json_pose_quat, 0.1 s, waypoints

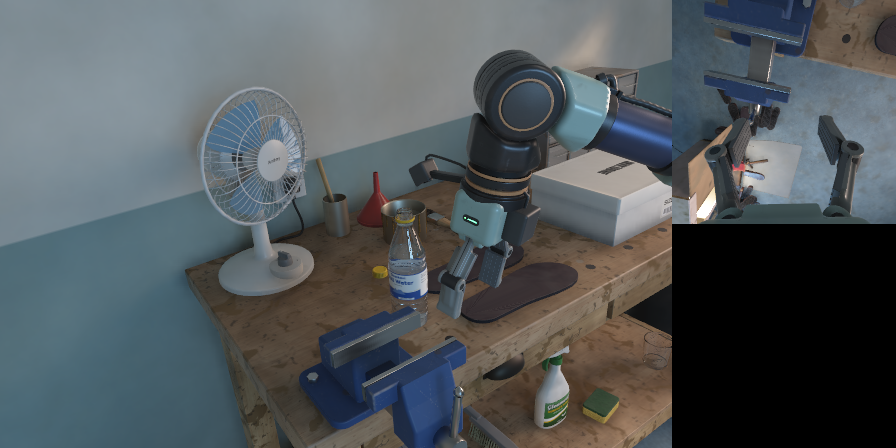R 234 326 209, 16 9 -98, 24 -97 -5, 75. Camera -138 686 544, 81 -42 -42, -50 -86 -11
{"arm": {"position": [0.234, 0.326, 0.209], "rotation": [0.036, -0.989, -0.120, -0.086], "gripper": 0.075}}

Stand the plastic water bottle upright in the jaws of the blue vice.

{"arm": {"position": [0.369, 0.268, 0.253], "rotation": [0.018, -0.987, -0.084, -0.137], "gripper": 0.063}}
